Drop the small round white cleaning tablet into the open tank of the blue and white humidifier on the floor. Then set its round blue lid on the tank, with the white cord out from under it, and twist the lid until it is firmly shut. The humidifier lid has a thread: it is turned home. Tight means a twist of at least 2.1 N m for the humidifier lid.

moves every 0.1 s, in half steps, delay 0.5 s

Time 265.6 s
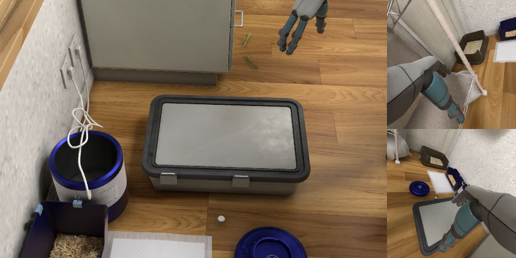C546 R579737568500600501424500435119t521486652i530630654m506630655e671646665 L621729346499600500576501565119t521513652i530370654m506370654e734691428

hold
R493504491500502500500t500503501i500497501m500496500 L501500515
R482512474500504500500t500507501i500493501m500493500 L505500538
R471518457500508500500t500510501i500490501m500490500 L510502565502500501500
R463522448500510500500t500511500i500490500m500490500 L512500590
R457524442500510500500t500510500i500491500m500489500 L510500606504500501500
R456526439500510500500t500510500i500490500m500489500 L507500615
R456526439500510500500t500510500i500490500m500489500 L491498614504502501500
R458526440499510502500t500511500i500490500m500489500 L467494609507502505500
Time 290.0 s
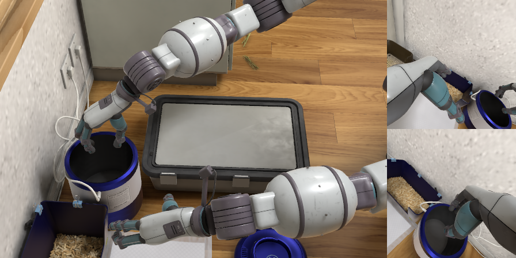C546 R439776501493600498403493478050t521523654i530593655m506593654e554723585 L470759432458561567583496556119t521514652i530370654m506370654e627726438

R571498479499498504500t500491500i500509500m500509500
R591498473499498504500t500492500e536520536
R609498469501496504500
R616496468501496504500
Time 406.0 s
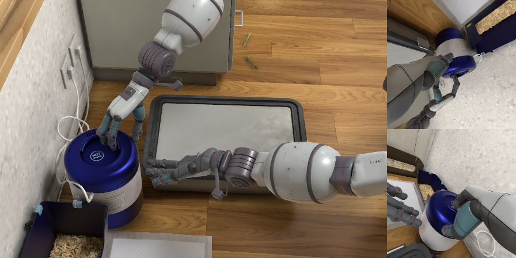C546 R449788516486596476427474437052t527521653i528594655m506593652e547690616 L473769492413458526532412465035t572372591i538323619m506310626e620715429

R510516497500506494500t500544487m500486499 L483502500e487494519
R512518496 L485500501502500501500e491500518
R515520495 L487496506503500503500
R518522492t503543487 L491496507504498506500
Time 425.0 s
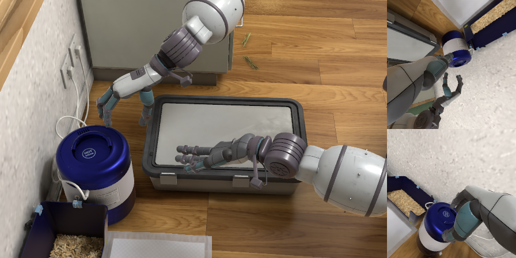C546 R456759508477596486404475484074t521511653i530605654m506606655e556704617 L494743481414458528530412463035t572372591i538323619m506310626e656737416

hold
hold
L501500498
hold
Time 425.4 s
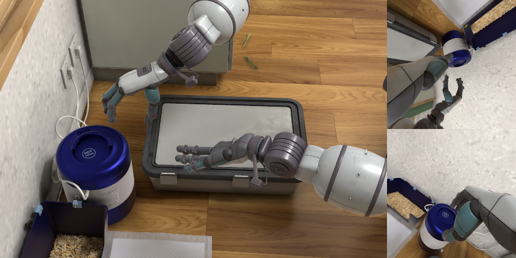C546 R458756507477596488404475489074t521511653i530605654m506606655e556705616 L494743481414458528530412463035t572372591i538323619m506310626e656737417

hold
hold
hold
hold
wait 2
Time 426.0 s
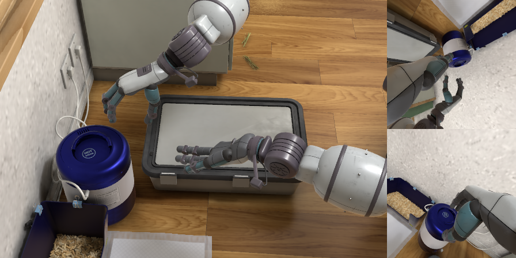C546 R458756507477597488404476489074t521511653i530605654m506606655e556705616 L494743480413458528530412463035t572372591i538323619m506310626e656737416

hold
hold
hold
hold
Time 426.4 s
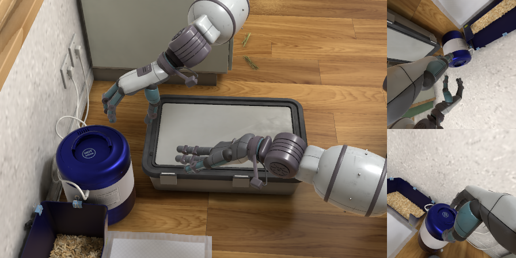C546 R458756507477597488404476489074t521511653i530605654m506606655e556705616 L494743481413458528530412463035t572372591i538323619m506310626e656737416

hold
hold
hold
hold
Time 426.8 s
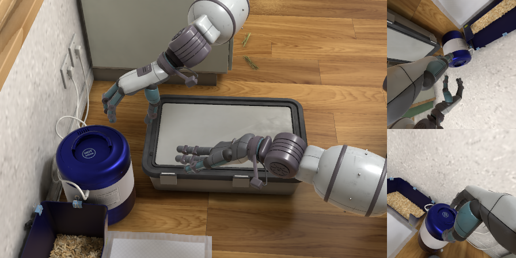C546 R458756507477597488404476489074t521511653i530605654m506606655e556705616 L494743481413458528530412463035t572372591i538323619m506310626e656737416

done
